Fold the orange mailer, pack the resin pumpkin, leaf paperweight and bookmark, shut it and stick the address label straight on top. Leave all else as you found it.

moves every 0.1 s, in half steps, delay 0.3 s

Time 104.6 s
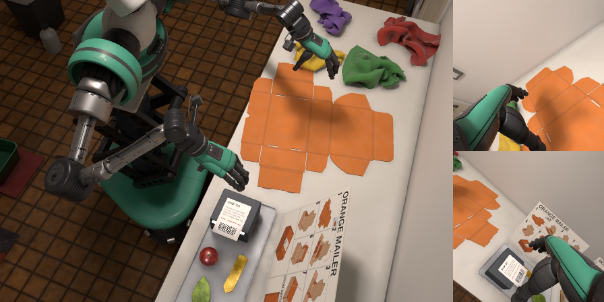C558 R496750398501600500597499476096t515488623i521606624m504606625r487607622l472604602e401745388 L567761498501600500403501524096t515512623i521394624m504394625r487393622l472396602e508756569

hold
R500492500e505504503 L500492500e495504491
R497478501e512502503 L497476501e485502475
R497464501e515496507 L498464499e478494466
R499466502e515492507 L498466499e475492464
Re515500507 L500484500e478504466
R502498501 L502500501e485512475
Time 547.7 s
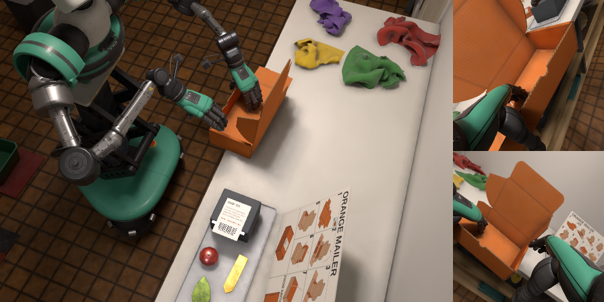C558 R483782465518598498595482474096t515488623i521605625m504606625r488606622l472604602e401757405 L511810509501600508439494579096t515512623i521395624m504394625r488393622l472396602e459777599

R549538551501468516500
R545544536501472522500
R536550521498478523500
R530556512500484520500
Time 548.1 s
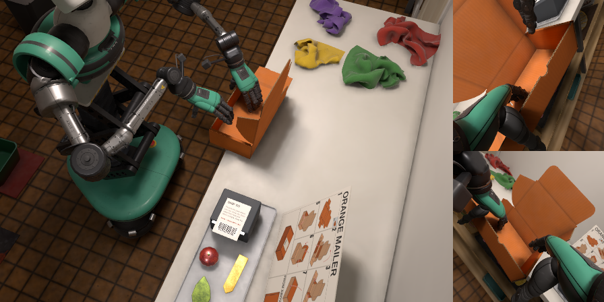C558 R488787473508600495600492497096t515487623i521606624m504606625r488607622l472604602e409758409 L511810509501600508439494579096t515512623i521395624m504394625r488393622l472396602e459777599

R521564507500490513500
R516566503
R515554496500496500500 Lm502507504
R518532491501492498500
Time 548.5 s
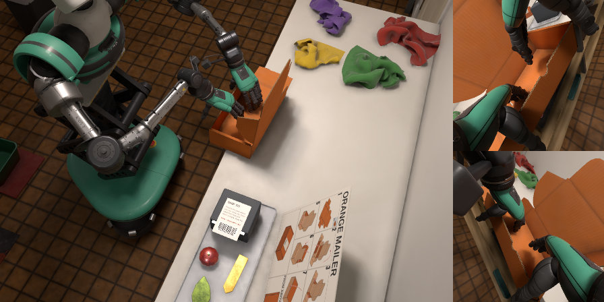C558 R494797479493600495599507513096t515487623i521606624m504606625r488607622l472604602e417759416 L511810510501600508439494579096t515512623i521395624m504394625r488393622l472396602e459777599

R520512485500488500500
R522506481500488500500
R516510485500490500500
R505522489 Lm502508502
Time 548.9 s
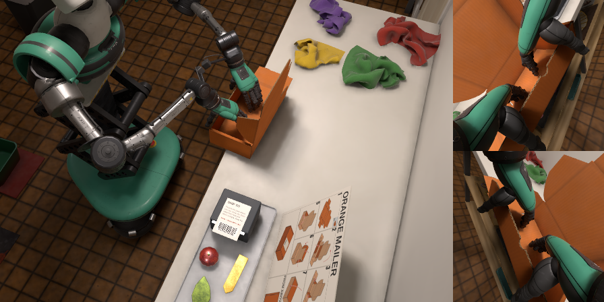C558 R497807479491599494598510518096t515487623i521606624m504606625r488607622l472604602e417763418 L511810510501600508439494579096t515512623i521395624m504394626r488393622l472396602e459777599

R496534494t498503501e491504496 L494510504
R492542494 L490468502
R494538495t497505502 L496428505506498507500m502511502
R492536494t498506502 L511398514495492497500m500500499
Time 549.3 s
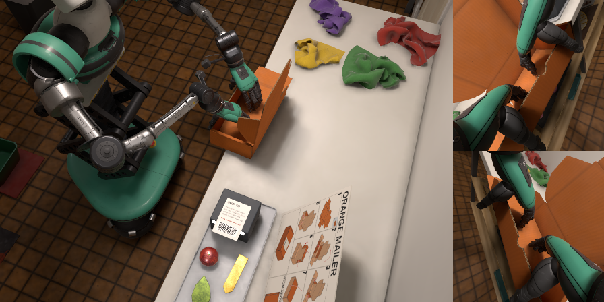C558 R499808477492599493596509525096t517485622i521606624m504606625r488607622l472604602e417762417 L511809510501600508439494579096t515512623i521395624m504392626r488393622l472396602e459777599

Rt498505502m501499502 L518410524487486494500m498494498
Rt498504501 L521434525483482499500m498493498
Rm501497503 L522462524480478504500
L520482523478476510500
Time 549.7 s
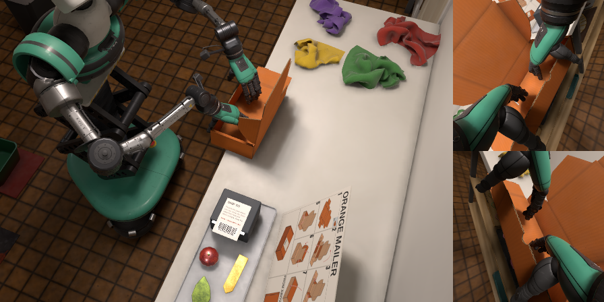C558 R498810477496600494597506525096t515487623i521606624m503608624r488607622l472604602e414763416 L510797511499600509437493577096t515512623i521395624m506401627r488393622l472396602e462774599

Rt499500500m502497503 L515494520477476511500
L515498520474476512500
Rt500499500 L515500520474474512500
Rm502497503 L516500523476474513500
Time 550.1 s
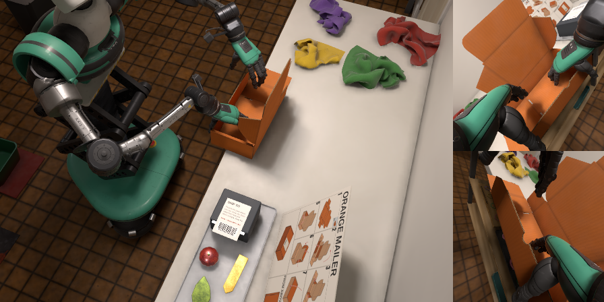C558 R498811477497600494597504525096t514490624i521606624m503607624r488607622l472604602e414763416 L513787516498600495426502568096t515512623i521395624m504394625r488393622l472396602e460772605

L516500523477476511500
Rm502496503 L515500520475476511500
L515500520474476512500e474502528
Rt499500500 L514500522476476513500
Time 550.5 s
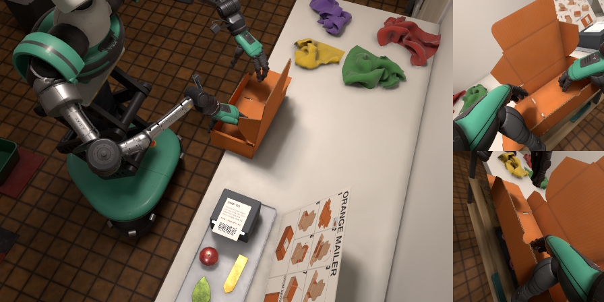C558 R498810477498600494597504524096t515488623i521606624m504607625r488607622l472604602e414763416 L515786520492597476415506553096t515512623i521395624m504394625r488393622l472396602e455774610

L512502517482480509500
L507502508491490505500
hold
Rm502496503
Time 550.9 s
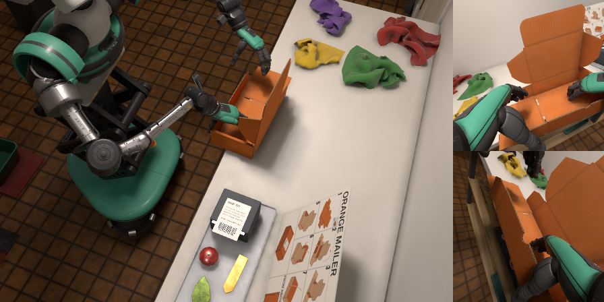C558 R498810477498600494597504524096t515488623i521606624m504607625r488607622l472604602e414763416 L517785524491590458407507536096t515512623i521395624m504394625r488393622l472396602e449775616

L505504498
hold
Rm502495502
L508506497
L511508496
hold
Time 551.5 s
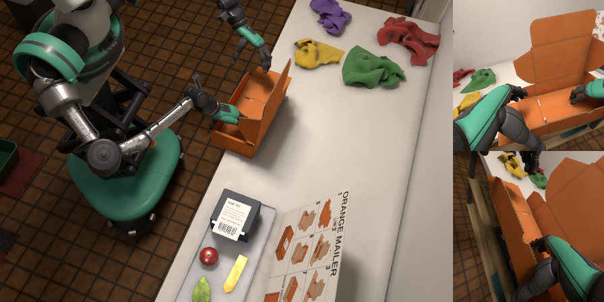C558 R498810477498600494597503524096t515488623i521606624m504607626r488607622l472604602e414763416 L517785525491588454405507532096t515512623i521395624m504394625r488393622l472396602e448775617

hold
hold
Rt499502500 L508530506499506502500t500497501i500509501m500504500r500504500l500503502
L512560512499512502500t500491501i500510501m500509500r500510500l500507504
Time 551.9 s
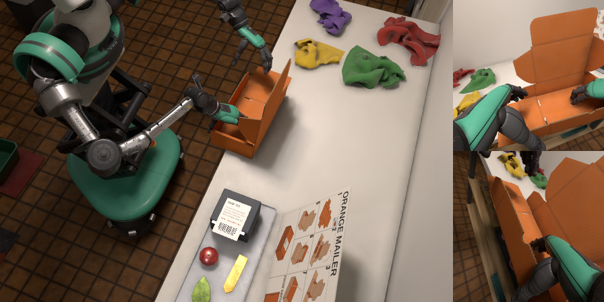C558 R498810477498600494597503524096t515487623i521606624m504607625r488607622l472604602e414763416 L518785525491588454405507532096t515512623i521395624m504394625r488393622l472396602e448775616

L509584509499512502500t500489501i500508501m500512500r500512500l500509504
L508586497t500494500i500505500m500505500r500505500l500504502
Rt500500499 L529564480t500496500i500504500m500505500r500505500l500502501
Rt500501500 L555532466t500496500i500503500m500501500l500502501
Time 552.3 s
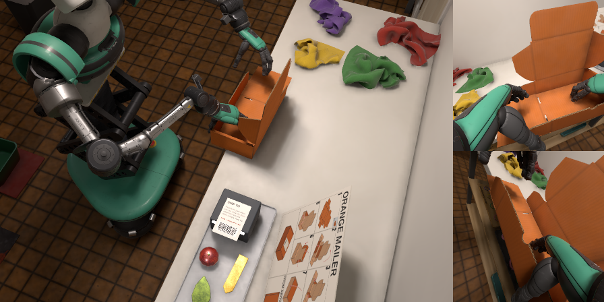C558 R498810477498600494597503524096t515489623i521606624m504607625r488607622l472604602e414763416 L519791526488588454407506536093t515508624i521403625m504398625r488398622l472399604e447776617

L560510446t500487501i500506501m500504500
Rt501502500 L545504431503498499500t500498500i500502500m500501500r500503500
Rt501503500 L512502417511498494500i500499500m500502500r500501500
L483500413520500490500
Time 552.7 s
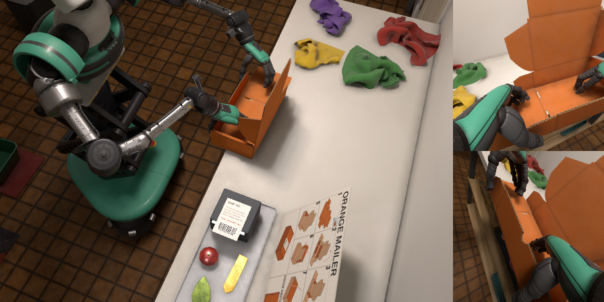C558 R498810477498600494597503525096t515489622i521606624m504606625r488607622l472604602e414763416 L524803523487588454408506538078t515500624i521408625m504406625r488407622l472404607e447780612

L459500421523500489500t502501500r500499500
L453500436519498491500t503501500i500499500
Rt499500501 L467502462511498494500t504501500
L492502489503500499500
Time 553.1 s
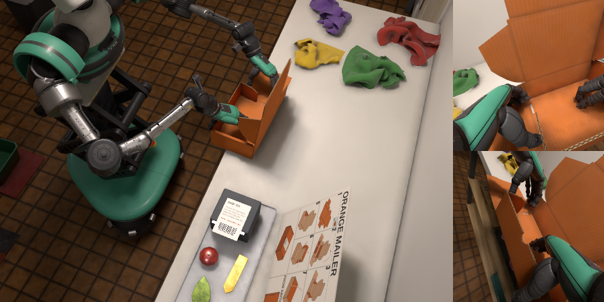C558 R499810477498600494597503525096t516492623i521606624m504606625r488607622l472604602e414763416 L527803508489591460408506539074t513498624i521409625m504408625r488408622l472406607e455782599

L527504528491500505500
Rt499501500 L552504559482500509500
Rm501495503 L556506583477500511500
L548504591478500510500t499501500
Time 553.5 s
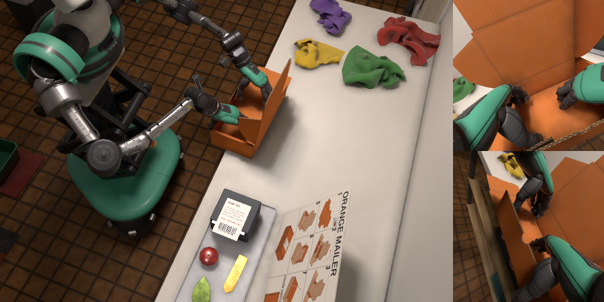C558 R498810477498600494597503525096t516491623i521606624m504607625r488607622l472604602e414763416 L521803500494595468408507539074t516498624i521408625m504408625r488408622l472406607e456784594

Rt499501500 L541504592t499500500
L543502588
Rm500496502 L555502572499506502500
L569502550499514502500
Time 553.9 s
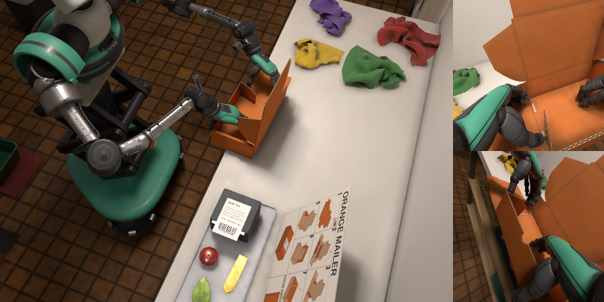C558 R499810477498600494597503525096t516492623i521606624m504606625r488607622l472604602e414763416 L530803515488589456408506538075t516499624i521408625m504408625r488408622l472406607e453782602

L576502507500524500500
L568504468502530501500
L527504438502524501500
Rm501496503 L484502435501512498500
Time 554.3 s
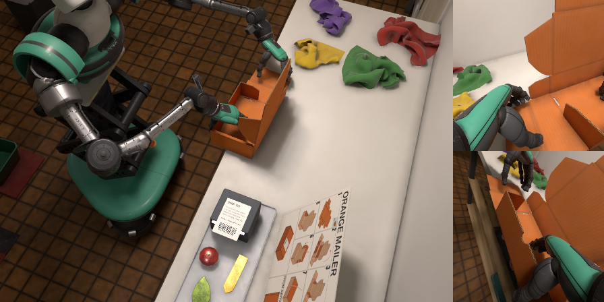C558 R498810477498600494597503525096t515493623i521606624m504607625r488607622l472604602e414763416 L540803530485588455410506543075t516499624i521408625m504408625r488408622l472406607e455778606

L444502465501502498500
L423502495501496498500
L422504492502484501500
L431506463504472500500
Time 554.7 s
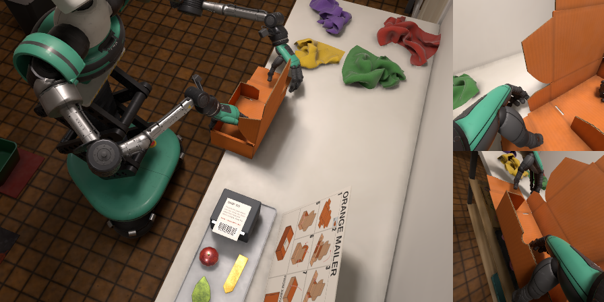C558 R499810477498600495597503525096t515492623i521606624m504606625r488607622l472604602e414763416 L545803521477588458418506556075t516499624i521408625m504408625r488408622l472406607e463775594

L444504434511472496500i501503500
L456502415517478492500
L475502411519488491500
L491502416519496493500
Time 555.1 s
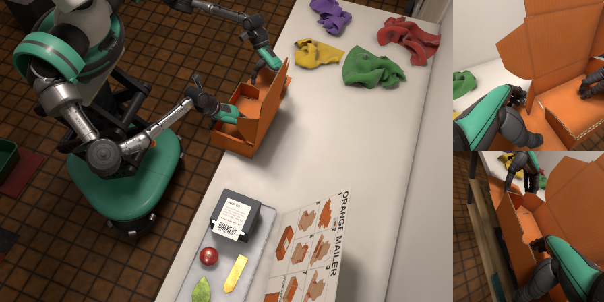C558 R498810477498600494597503525096t515492623i521606624m504606625r488607622l472604602e414763416 L530803517484589457412506547076t516499624i520407625m504408625r488408622l472406607e454780603

L501502445
Rt500501500 L505500480
Rm501496502 L512504526495502502500t501501500i500499500m500498500
L521504554487502505500
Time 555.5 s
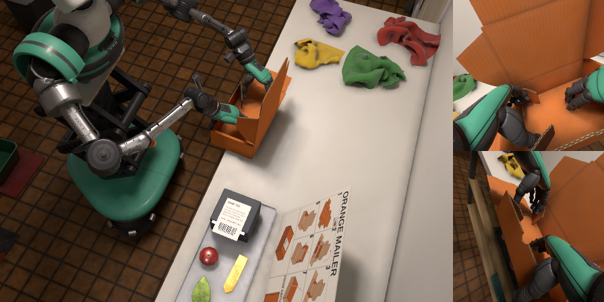C558 R498810477498600495597503525096t515493623i521606624m504606625r488607622l472604602e414763416 L524803502493594467408507538073t514498624i521409625m504409625r488408622l472406607e456783594

L528504573483500508500m500498500e483488560
L530500578483500508500
L529496580486500507500
L527496574489500506500
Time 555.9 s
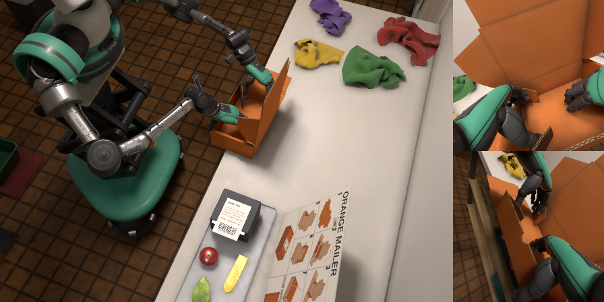C558 R498810477498600495597503525096t516493623i521606624m504606625r488607622l472604602e414763416 L525803504492593464408507539074t515498624i521409625m504408625r488408622l472406607e456783596

L520496547
Rt501500500 L511500518
Lt499500500
hold
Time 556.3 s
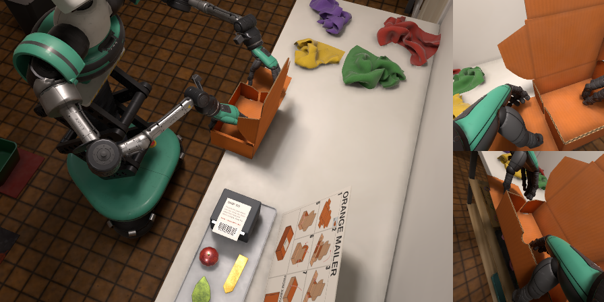C558 R498810477498600495597503525096t516493623i521606624m504607625r488607622l472604602e414763415 L530802520488588455408507538075t516499624i521408625m504407625r488408622l472406607e452780607

hold
hold
Rt499500501 L503504499499500502500
hold
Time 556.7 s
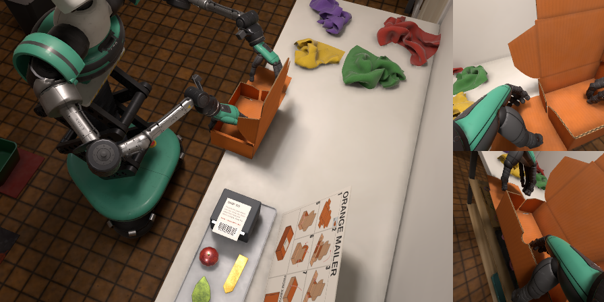C558 R498810477498600495597503525096t517493623i521606624m504607625r488607622l472604602e414763415 L531801522488588454408507538075t515499624i521408625m504407625r488408622l472406607e452779608

L503504499
Rt499501500 L503504499
hold
hold
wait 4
